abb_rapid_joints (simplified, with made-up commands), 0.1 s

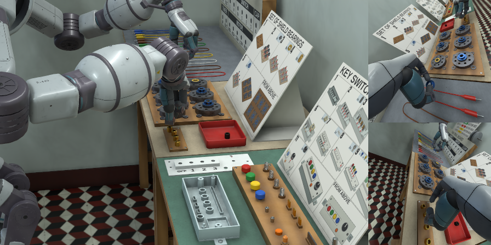R joints -3 71 29 123 92 -60 -33, 510 -429 33, 1 0 -100, 64 77 1, 7, tips 24 39 134, 26 78 136, 9 54 92. L joints 77 26 -40 102 65 -83 -18, 728 5 62, 0 0 -100, -37 93 0, 6, tips 24 -38 134, 27 -74 136, 8 -55 83. Torso joints 388. Base. Camera -85 -1876 707, 36 84 -40, 92 -40 -1
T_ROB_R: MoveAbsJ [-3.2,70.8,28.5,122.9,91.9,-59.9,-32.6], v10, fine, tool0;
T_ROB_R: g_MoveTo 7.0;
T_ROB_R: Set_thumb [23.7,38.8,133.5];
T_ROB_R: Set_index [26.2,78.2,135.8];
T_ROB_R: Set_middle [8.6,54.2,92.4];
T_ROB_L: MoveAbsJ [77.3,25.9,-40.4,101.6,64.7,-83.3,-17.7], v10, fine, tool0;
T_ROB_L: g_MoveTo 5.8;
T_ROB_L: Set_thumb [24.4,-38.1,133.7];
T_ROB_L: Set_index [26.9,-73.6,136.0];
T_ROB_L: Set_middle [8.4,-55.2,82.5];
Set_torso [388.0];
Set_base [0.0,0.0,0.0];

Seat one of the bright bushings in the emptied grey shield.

T_ROB_R: MoveAbsJ [-3.1,71.3,28.1,122.8,92.6,-60.0,-32.7], v20, fine, tool0;
T_ROB_R: g_MoveTo 6.8;
T_ROB_R: Set_thumb [23.8,38.1,133.5];
T_ROB_R: Set_middle [8.6,54.2,92.6];
T_ROB_L: g_MoveTo 0.0;
T_ROB_L: Set_thumb [25.1,-42.8,131.7];
T_ROB_L: Set_index [27.7,-69.6,134.1];
T_ROB_L: Set_middle [8.4,-55.2,82.2];
Set_base [0.1,0.1,0.0];
